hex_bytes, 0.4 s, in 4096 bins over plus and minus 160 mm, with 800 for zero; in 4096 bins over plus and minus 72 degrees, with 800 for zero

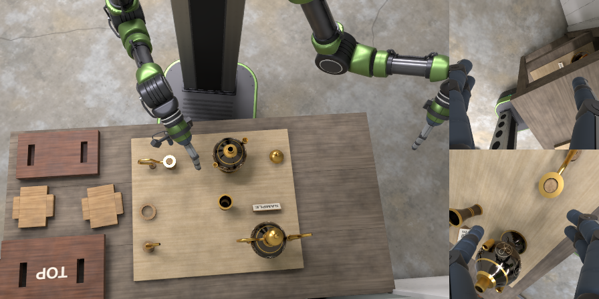R -86 1254 337, 12 95 -30, -61 31 73, 109, tips 0 -64 146, 12 63 147, -12 62 147. L 649 1225 420, 11 99 -6, -49 0 -87, 126, tips 0 75 145, 12 -74 147, -12 -74 147. Base. Camera 1388, 3 96 27, 100 -3 0

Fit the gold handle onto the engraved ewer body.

99993C84E7BF7F889F6398008C4800800733800800739800800802800800800800000800800800800800800800800800800800800
